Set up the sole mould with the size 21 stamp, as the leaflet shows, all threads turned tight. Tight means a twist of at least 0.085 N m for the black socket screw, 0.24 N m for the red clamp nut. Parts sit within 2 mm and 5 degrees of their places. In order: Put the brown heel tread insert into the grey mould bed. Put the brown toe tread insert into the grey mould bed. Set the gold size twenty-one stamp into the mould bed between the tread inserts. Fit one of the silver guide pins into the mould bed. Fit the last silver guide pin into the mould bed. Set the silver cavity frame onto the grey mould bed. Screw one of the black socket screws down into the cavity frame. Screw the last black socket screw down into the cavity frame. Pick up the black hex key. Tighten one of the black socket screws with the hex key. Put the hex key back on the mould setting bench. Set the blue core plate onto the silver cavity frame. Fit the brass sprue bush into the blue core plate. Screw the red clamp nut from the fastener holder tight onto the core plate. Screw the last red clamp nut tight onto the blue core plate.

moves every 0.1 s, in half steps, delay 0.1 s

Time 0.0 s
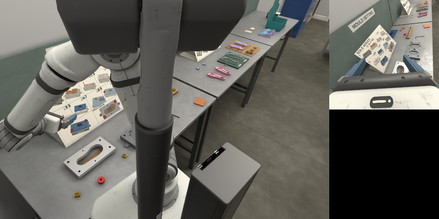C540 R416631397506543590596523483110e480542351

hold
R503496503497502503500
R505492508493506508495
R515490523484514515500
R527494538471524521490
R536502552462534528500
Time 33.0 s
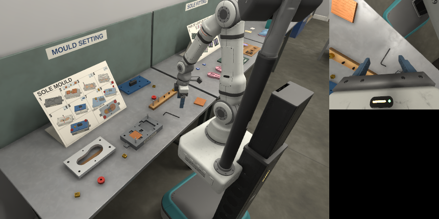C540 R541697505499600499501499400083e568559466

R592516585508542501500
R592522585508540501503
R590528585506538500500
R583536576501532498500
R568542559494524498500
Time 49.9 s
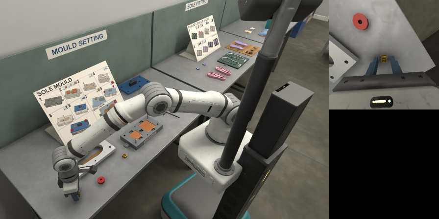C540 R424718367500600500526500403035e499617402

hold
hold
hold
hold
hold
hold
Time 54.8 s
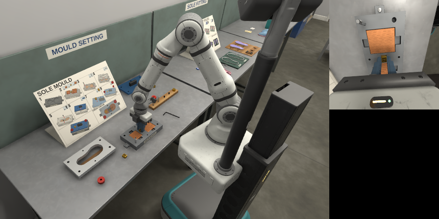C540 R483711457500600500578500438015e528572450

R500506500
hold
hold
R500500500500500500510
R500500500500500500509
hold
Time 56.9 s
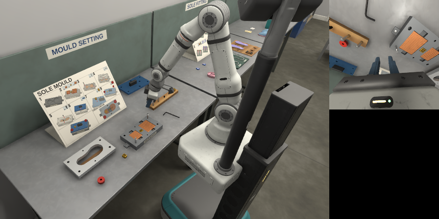C540 R491696496475596514479509403024e550562462

R527508589486566497500
R523512577487558495500
R518518560489546496500
R512520536492530497500
R506518519496516499500
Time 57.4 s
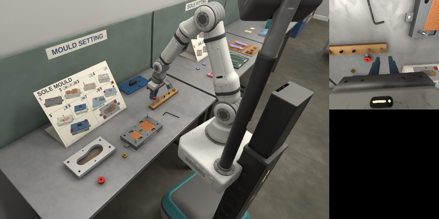C540 R497700514485598512437500422024e547566472

R502512507
hold
hold
hold
hold
R501508498
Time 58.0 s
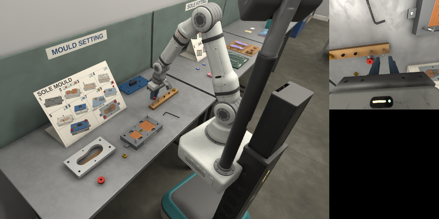C540 R497701515485598512435500424024e546567473

R501518498
R501530498
R500536500
R500530500
R500520500
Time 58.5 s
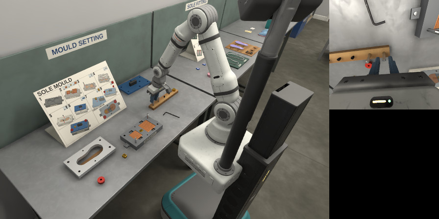C540 R497708515485598512435500424024e542571477

hold
hold
hold
R500500500500500500476
hold
hold
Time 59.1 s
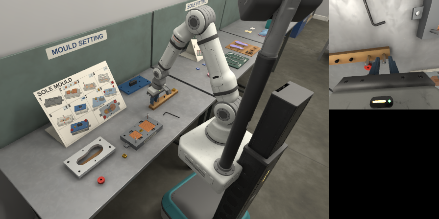C540 R497710515485598512435500424012e541571478

hold
hold
hold
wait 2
R500486500
R501472498
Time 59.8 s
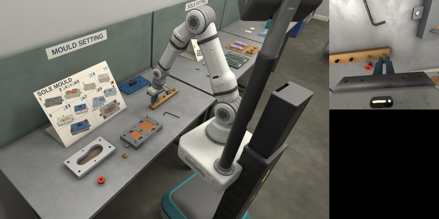C540 R497709515485598512435500424009e542571477

R498456495500498500500
R492448486501496503500
R477444459506488507500
R460448430510480512500
R448458404508474512500
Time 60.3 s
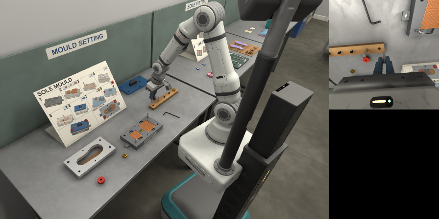C540 R491694504478596516444500417009e549564466

R442468393505468510500
R438480385502466507500
R439488382501466503500
R440496380499466502500
R439502382498466499500
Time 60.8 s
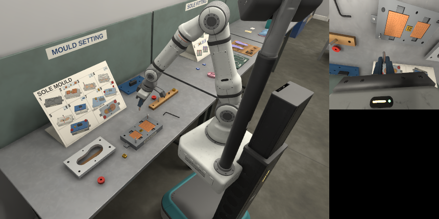C540 R476690477470595511468501405009e548561453

R441512382498468495500
R444520385497470490500
R454530400497474486500
R465538421495480485500
R478538451496488488500
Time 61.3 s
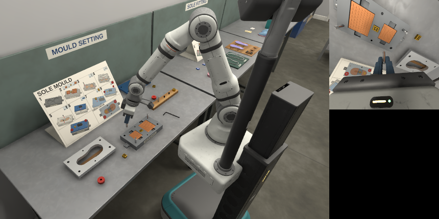C540 R463696450478597502493500400009e535567445

R489530477498494493500
R496516492
hold
hold
hold
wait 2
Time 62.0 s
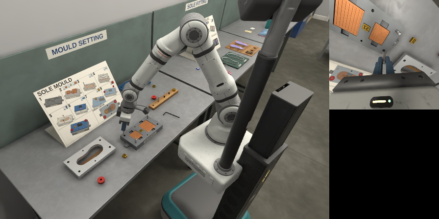C540 R462701447481598501495500400009e530570444

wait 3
R503506499
R503512499
R500514500
R500512500
R500508500
R500508500
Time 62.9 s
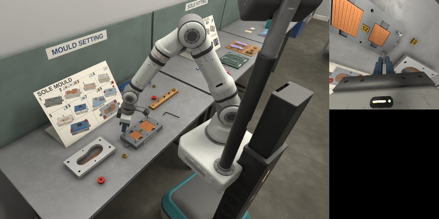C540 R462703447481598501495500400009e528571444

hold
hold
hold
R500506500
R500514500
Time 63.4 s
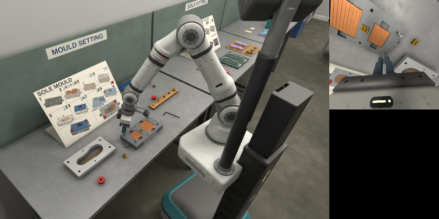C540 R462705447481598501495500400009e527571444

R500516500
R500512500
R500506500
R500504500
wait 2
R500504500500500500515
hold
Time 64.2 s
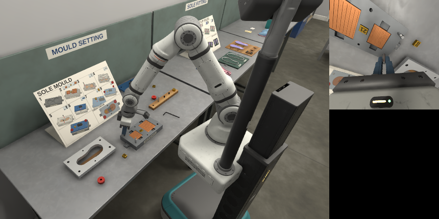C540 R462707447481598501495500400009e526573444

hold
hold
hold
hold
R500492500
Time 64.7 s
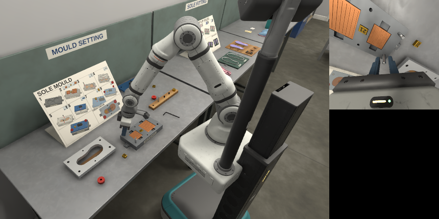C540 R462708447481598501495500400024e525573444

R500478500
R501462503
R502448505
R511440523500506504500
R527440555500514511500
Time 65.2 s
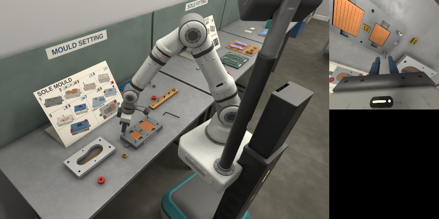C540 R462699448480598501495500400024e534568445

R541448584501522515500
R551460604503526514500
R556474613503530510500
R559484618502532505500
R562492619501534503500
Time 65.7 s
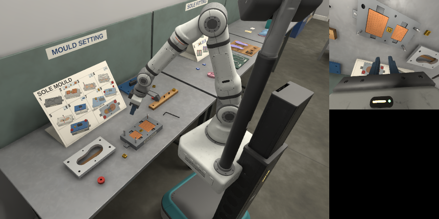C540 R475688472471595508473499404024e551560452

R562498619502534501500
R562504619501534498503
R564512620500536496500
R566520616495536490500
R565528612489532483500
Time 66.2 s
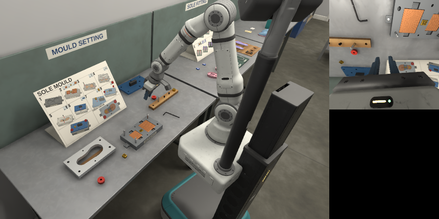C540 R492689504475596516444499417027e555561462

R559536599485528477500
R549546580481524476500
R536546554484516481500
R519540528490508488500
R507526509496504494500
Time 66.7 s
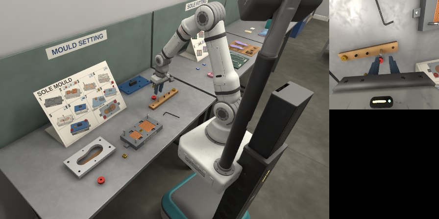C540 R504699524494600505428499431027e548569479

hold
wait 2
R500500500
hold
hold
R500508500
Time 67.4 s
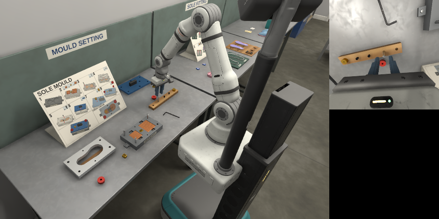C540 R505701525496600504427500431027e547570480

R500518500
R497530501
R497536501
R500530500
R500518500
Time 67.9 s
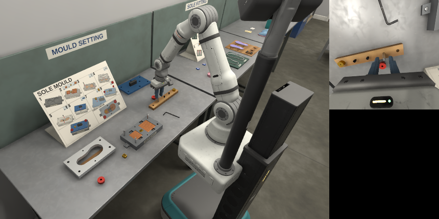C540 R504708525496600504427500431027e543573484

R500508500
hold
hold
R501500498500500500473
hold
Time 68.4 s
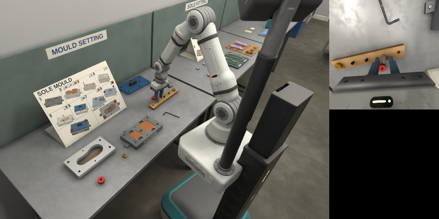C540 R505709525496600504427500431027e543574485

hold
hold
hold
hold
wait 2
R500488500
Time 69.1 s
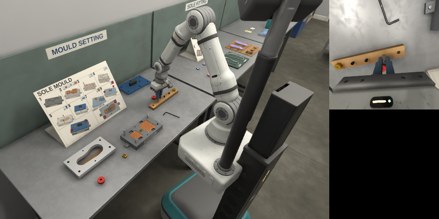C540 R505710525496600504427500431009e543574485

R500476500
R501462498502500501500
R499454491505498504500
R497452469514494514500
R495456445520488520500
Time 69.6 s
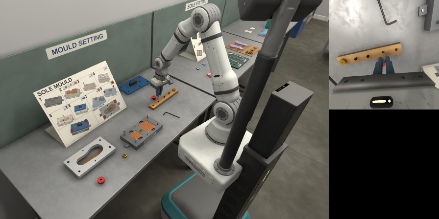C540 R504700522491599509429500430009e549568477

R495464415520482520500
R496474396513478516500
R498484386505474508500
R500494380498472499500
R502504379490470486500
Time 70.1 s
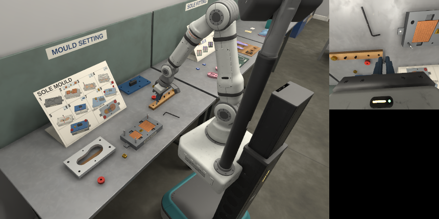C540 R503694495478596515444500417009e558559458

R505512384484470475500
R505520401484474473500
R503524422489478479500
R503526452492486486500
R502522477496492494500
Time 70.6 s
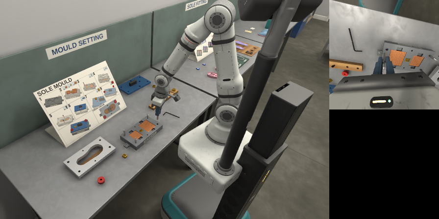C540 R504699472494600503463501407009e552560454

R501514492
hold
hold
hold
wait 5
R498506499
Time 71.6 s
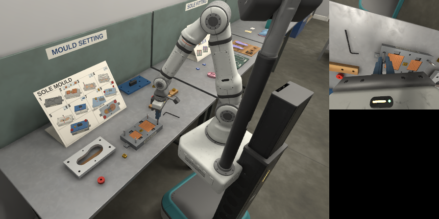C540 R505701471495600502465500406009e550561454

R498512499
R498512499
R500510500
R500508500
R500508500
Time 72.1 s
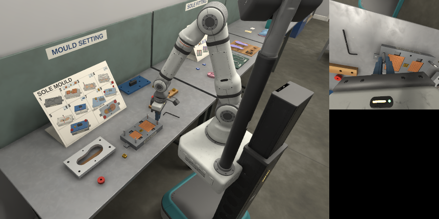C540 R504704471495600502465500406009e547562455

hold
hold
hold
R500506500
R500514500
R500516500
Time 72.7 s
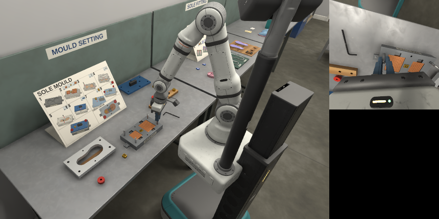C540 R504705471495600502465500406009e545563456

R500514500
hold
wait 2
R500502500500500500515
hold
hold
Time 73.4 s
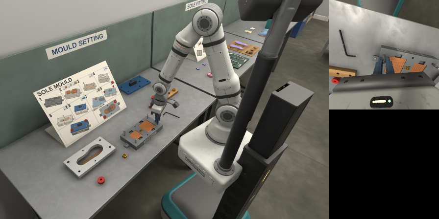C540 R504707471495600502465500406009e544564456

hold
R500500500
hold
R500492500
R500480500
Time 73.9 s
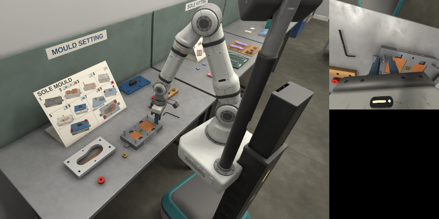C540 R504707471495600502465500406024e544564456

R500464500
R497450497500498500500
R481444487502488505500
R454448468504474512500
R426456451508462520500
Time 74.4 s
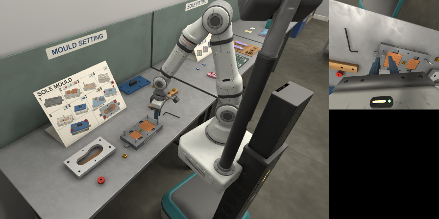C540 R502696469492600503471500404024e554559451

R405466439511452528500
R398478430512448530497
R394486424511448521500
R394494422508448512500
R394500422506450507500
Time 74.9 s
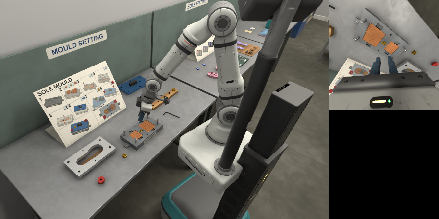C540 R476689452470595504514508401021e549561444

R396506423507454505500
R396512423509456503500
R398518424508456501497
R402524425508458495500
R406532427508460484500
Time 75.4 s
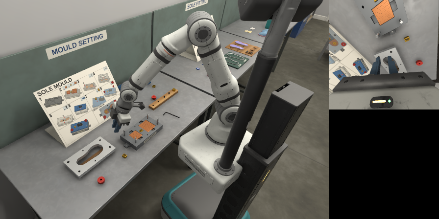C540 R449692432469595498553516416018e529570437

R413540429509462471500
R428548441507468464500
R448554455506476466500
R467550473505484476500
R482538485503492486500
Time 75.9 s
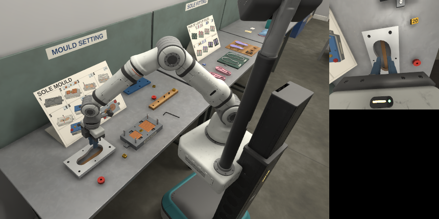C540 R430704416496600500577503436018e506593428

R493524495
hold
hold
hold
hold
